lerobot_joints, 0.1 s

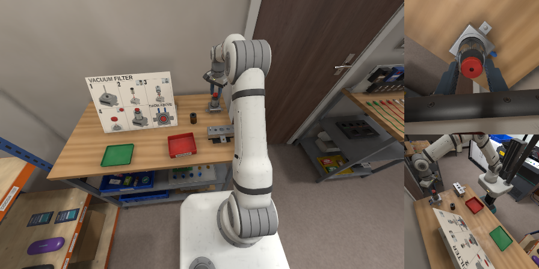R joints 0 41 75 0 64 45, 700 0 131, 0 0 -100, 70 71 -1, 40. Torso joints 483. Camera -2 143 657, 61 -5 -79, -9 -100 0
{"j1.pos": -0.1, "j2.pos": 41.0, "j3.pos": 74.8, "j4.pos": -0.3, "j5.pos": 64.4, "j6.pos": 44.7, "grip.pos": 37, "t1.pos": 483.4}

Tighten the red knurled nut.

{"j1.pos": -0.1, "j2.pos": 41.2, "j3.pos": 74.4, "j4.pos": -0.5, "j5.pos": 64.9, "j6.pos": 14.8, "grip.pos": 37, "t1.pos": 483.4}
